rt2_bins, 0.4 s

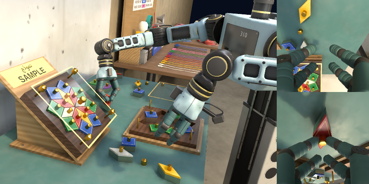R 538 -208 60, -8 41 -91, -99 -17 0, 10, tips 18 -13 131, 19 13 131, -19 8 129, -19 -10 130. L 474 291 175, 36 -21 -91, 50 87 0, 21, tips 19 19 131, 19 -19 131, -19 -19 131, -19 19 131. Base. Camera 741 875 522, -27 -89 -36, -96 25 10

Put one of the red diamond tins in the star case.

0 97 150 170 128 127 135 255 128 129 128 128 128 128 128 128 128 128 128 128 128 128 128 128 128 128 206 128 128 128 128 128 128 128 128 128 128 128 128 128 128 128
